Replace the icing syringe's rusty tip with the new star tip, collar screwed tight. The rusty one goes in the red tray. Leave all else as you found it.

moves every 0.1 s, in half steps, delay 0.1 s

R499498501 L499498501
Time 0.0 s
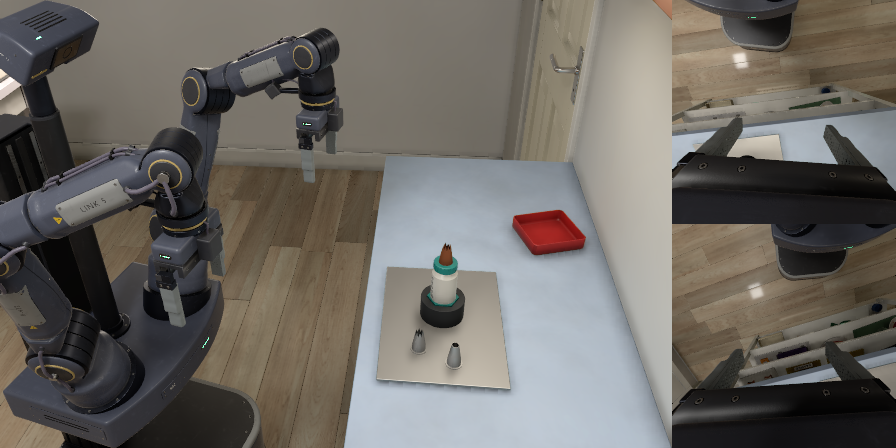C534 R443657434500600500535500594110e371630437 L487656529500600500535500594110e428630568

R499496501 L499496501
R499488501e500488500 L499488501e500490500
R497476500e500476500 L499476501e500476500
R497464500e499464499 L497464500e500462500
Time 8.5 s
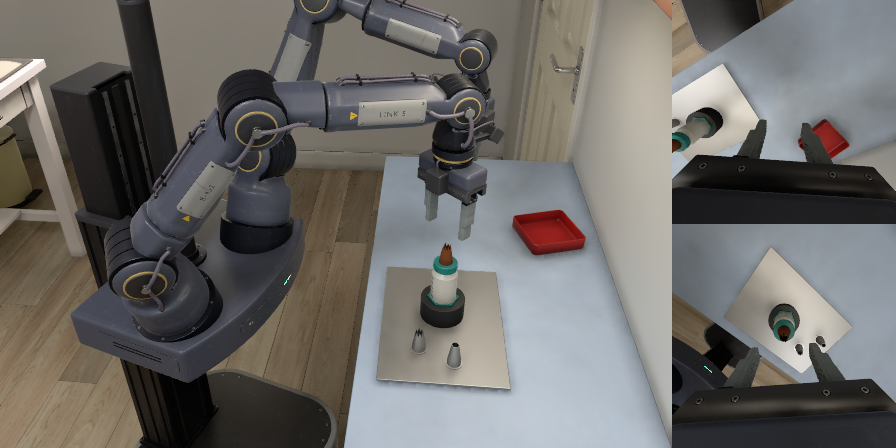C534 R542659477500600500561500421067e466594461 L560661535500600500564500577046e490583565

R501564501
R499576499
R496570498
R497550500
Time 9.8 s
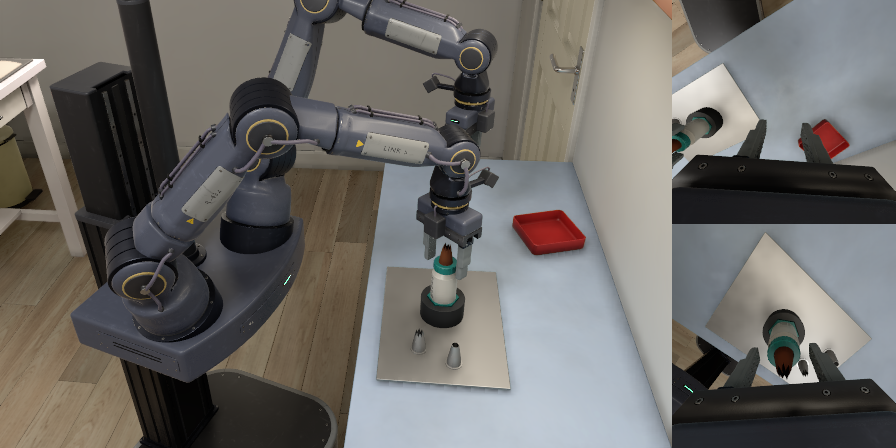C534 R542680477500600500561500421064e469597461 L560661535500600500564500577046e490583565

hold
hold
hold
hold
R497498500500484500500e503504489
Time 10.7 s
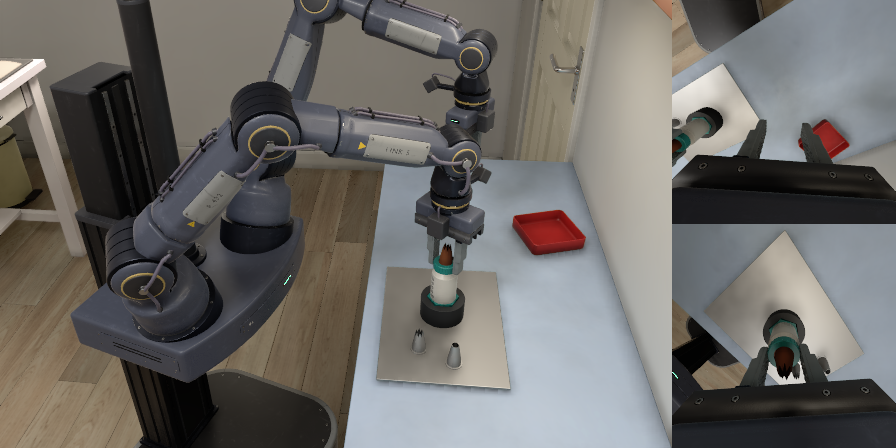C534 R543680478500600500585500448040e470598457 L560661535500600500564500577046e490583565

R497498500500382500500
R497498500500382500500
R497498500500384500500e509514468
R497498500500382500500
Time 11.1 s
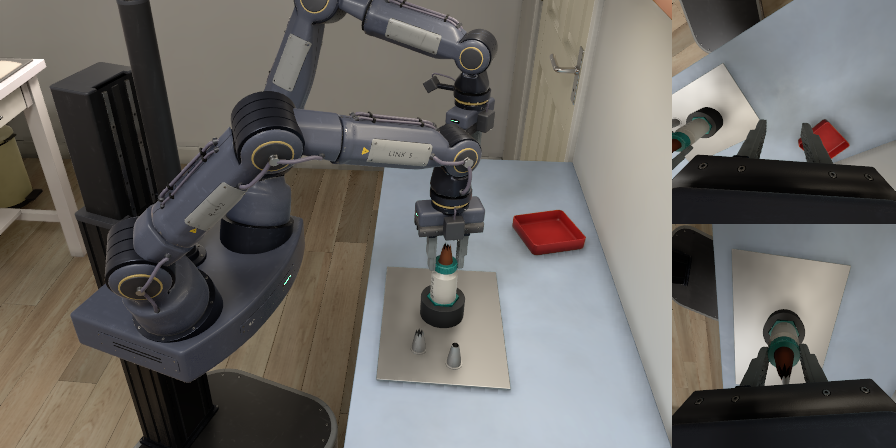C534 R543680478500600500596500528040e472600451 L560661535500600500564500577046e490583566

R496498498500384500500
R497498500500384500500
R497498500500384500500
R497498500500382500500
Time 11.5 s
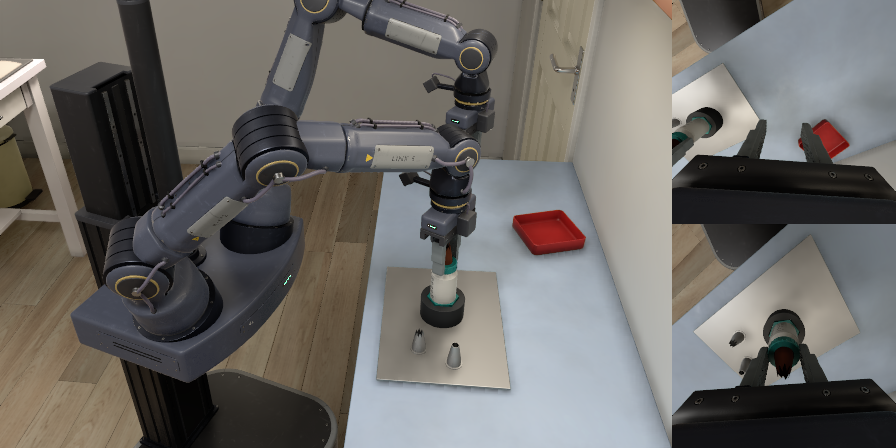C534 R543680478501600500543500590040e473603446 L560661535500600500564500577046e490583566

R497498500500384500500e510520472
R497498500500384500500
R497498500500382500500
R497498500500382500500
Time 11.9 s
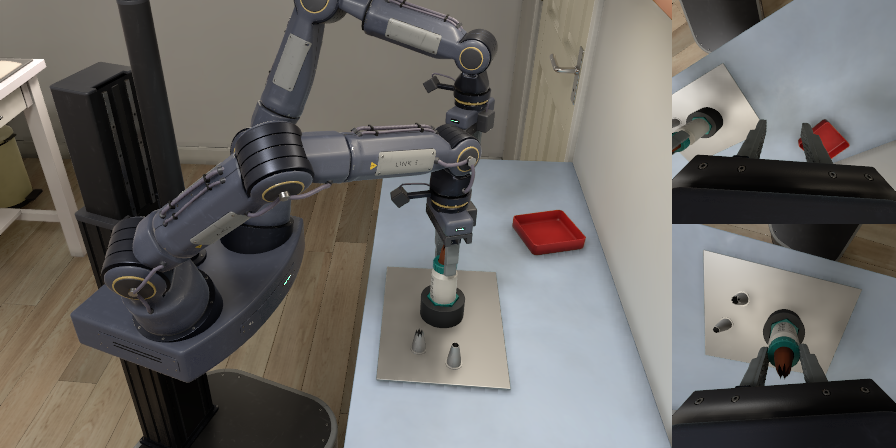C534 R543680478501600500462500593040e474606441 L560661535500600500564500577046e490583566

R497498500500382500500
R497498500500382500500
R497498500500384500500e511524479
R497498500500382500500
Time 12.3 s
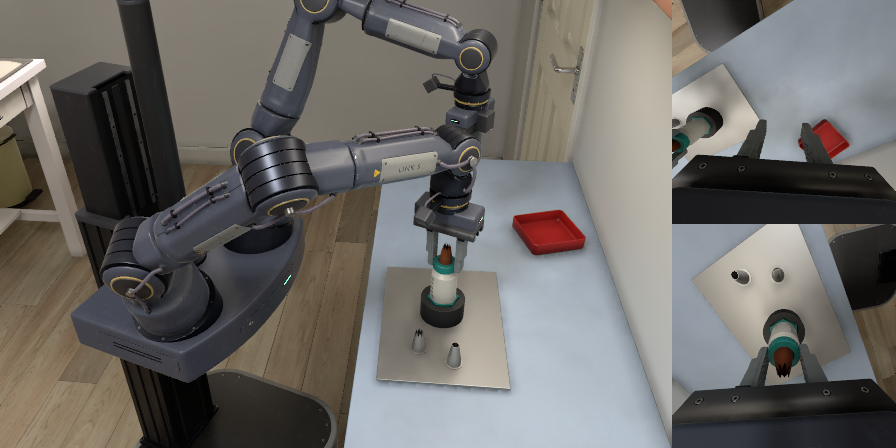C534 R543680478501600500406500533040e476610437 L560661535500600500564500577046e490583566

R497498500500384500500
R497498500500382500500
R497498500500382500500
R497498500500382500500e509526484
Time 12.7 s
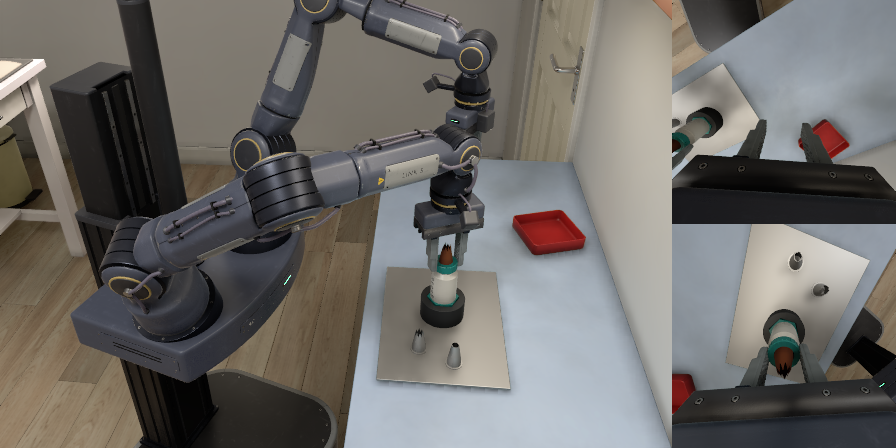C534 R543680478500600500412500453040e477614434 L560661535500600500564500577046e490583566

R497498500500382500500
R496498498500382500500
R497498500500384500500
R497498500500394500500
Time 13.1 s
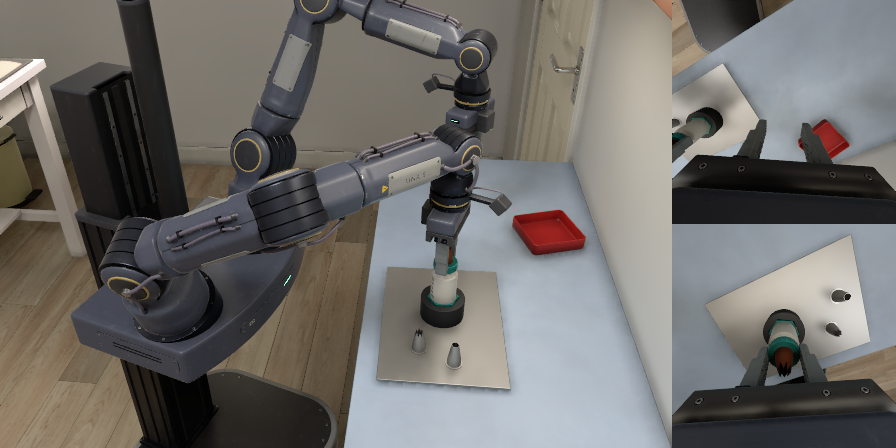C534 R542680478500600500477500403040e479618431 L560661535500600500564500577046e490583566

R497498500500410500500e508520491
R497498500500438500512
R497498500500474500500
R497498500500512500500
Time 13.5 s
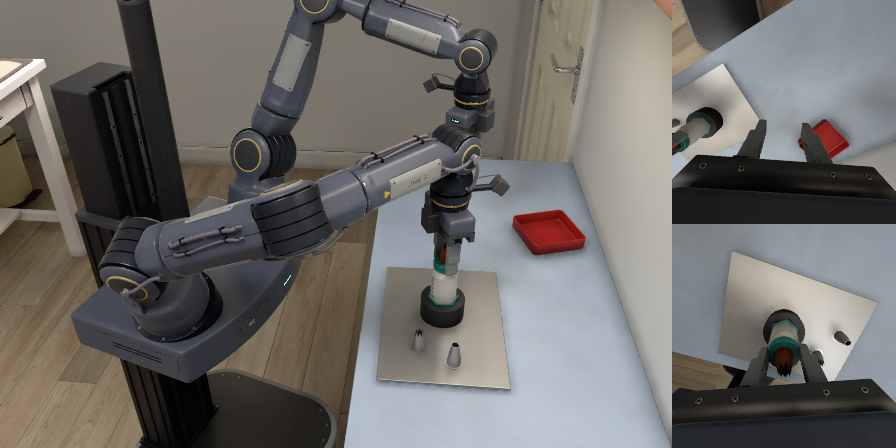C534 R543680478500600500529500404040e480620430 L560661535500600500564500577046e490583566

R497498500500544500500
R499498499500572500500
R499498499501598499500
R497498500501612499500e495486507
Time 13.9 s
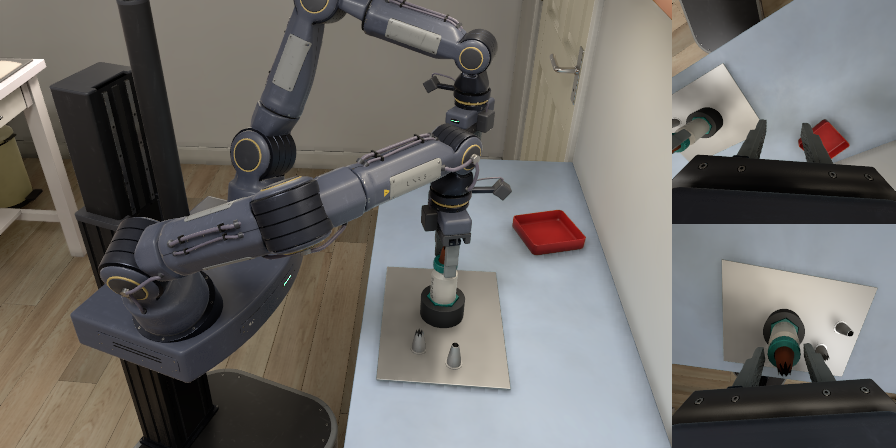C534 R543680478500600500495500400052e479617432 L560661535500600500564500577046e490583566

R496498498500616500500
R497500500501616501500
R499498499500618500500
R499498499500616500500
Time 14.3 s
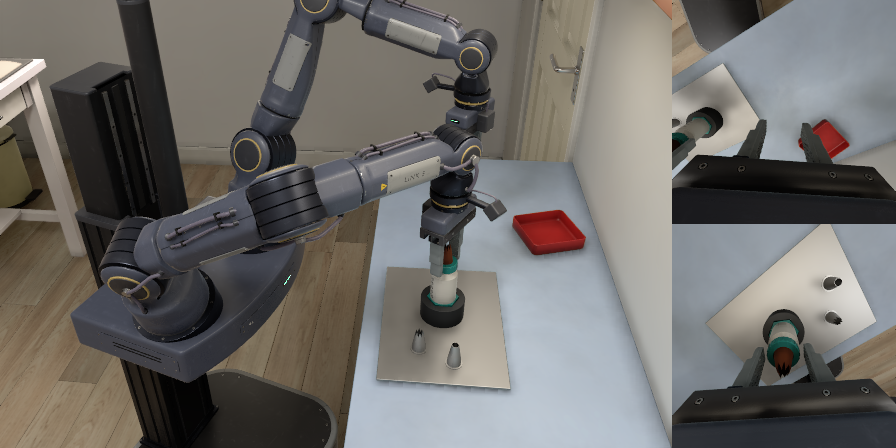C534 R542680478500600500423500436052e478614434 L560661535500600500564500577046e490583566

R497498500500620500500e494484514
R497498500500618500500
R497498500500616500500
R497498500500618500500
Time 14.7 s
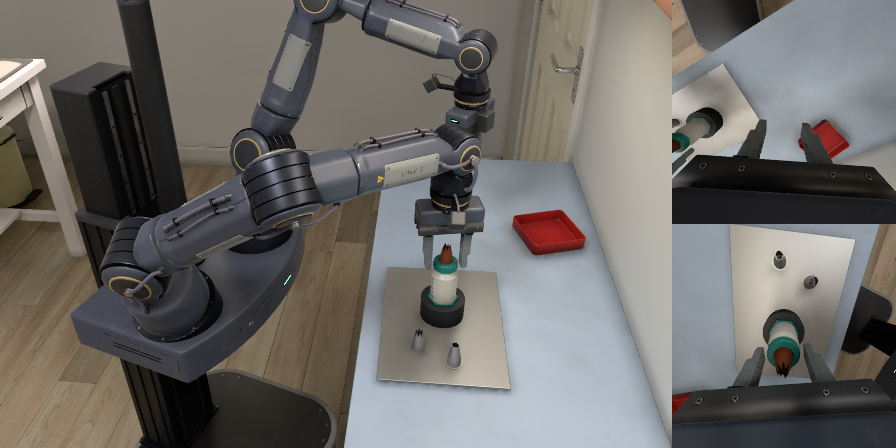C534 R543680478500600500401500515052e476610437 L560661535500600500564500577046e490583565

R497498500500616500500e494486514
R497498500501616499500
R497500497500616500500
R497498500500616500500
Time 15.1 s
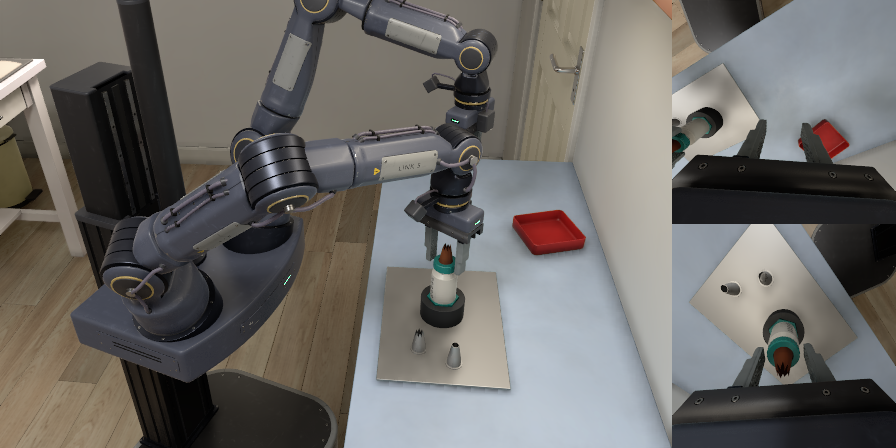C534 R542680478500600500437500577052e475607440 L560661535500600500564500577046e490583566

R497498500500616500500
R497498500501618499500
R499498499500616500500e495490518
R499498499500616500500
